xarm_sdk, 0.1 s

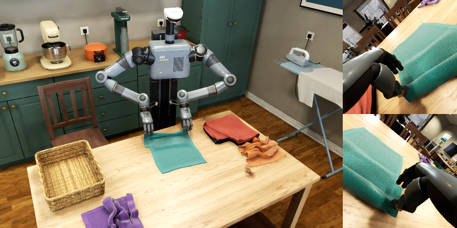R 411 -209 820, 15 -1 -99, 99 1 15, 42, tips 17 17 124, 26 76 125, 6 76 124, -15 76 121. L 413 30 822, 16 0 -99, -99 0 -16, 42, tips 17 -17 124, 26 -76 125, 6 -76 125, -15 -76 121. Base. Camera 1930 -471 1915, -82 22 -53, 24 97 3
right.set_servo_cartesian([411.1, -208.9, 819.6, 171.5, 0.5, 90.4])
right.set_gripper_position(374)
right.move_thumb(16.8, 17.4, 123.6)
right.move_index(26.2, 76.1, 125.0)
right.move_middle(5.6, 76.2, 124.4)
right.move_ring(-15.2, 75.6, 120.7)
left.set_servo_cartesian([412.8, 29.9, 822.3, -170.6, -0.1, -89.9])
left.set_gripper_position(374)
left.move_thumb(16.6, -17.2, 123.5)
left.move_index(26.2, -75.8, 124.6)
left.move_middle(5.6, -76.3, 124.5)
left.move_ring(-15.2, -76.2, 121.1)
base.move(0.0, 0.0, 0.0)

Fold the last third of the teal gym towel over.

right.set_servo_cartesian([425.0, -207.0, 836.4, 173.5, 0.7, 90.9])
right.set_gripper_position(373)
right.move_thumb(17.0, 16.9, 123.5)
right.move_index(26.0, 76.0, 125.0)
right.move_middle(5.6, 77.1, 124.2)
right.move_ring(-14.8, 75.7, 120.7)
left.set_servo_cartesian([421.6, 31.5, 839.1, -172.7, -0.3, -89.4])
left.set_gripper_position(377)
left.move_thumb(16.5, -17.4, 123.5)
left.move_index(26.2, -75.7, 124.7)
left.move_middle(5.6, -76.6, 124.5)
left.move_ring(-14.8, -76.5, 121.1)
base.move(0.1, 0.0, 0.0)
